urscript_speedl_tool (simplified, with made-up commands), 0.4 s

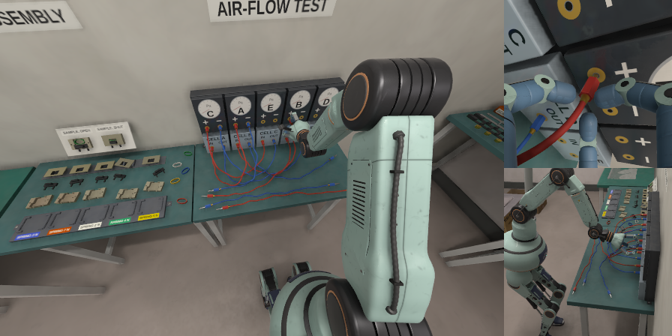R 194 530 651, -10 34 94, 73 -61 30, 23, tips 0 -21 133, 13 8 130, -19 11 132. Base. Head -10 54. Camera 693, 0 81 59, 100 0 0

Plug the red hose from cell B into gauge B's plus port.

speedl(in_tool([-0.001, 0.000, 0.001, -0.01, 0.00, 0.01]), a=5)
rq_move(230)
set_thumb([0.000, 0.015, 0.000])
set_index([-0.010, -0.003, 0.001])
set_middle([0.008, -0.003, 0.000])
set_base([0.000, 0.000, 0.000])
set_head([0.00, 0.00])
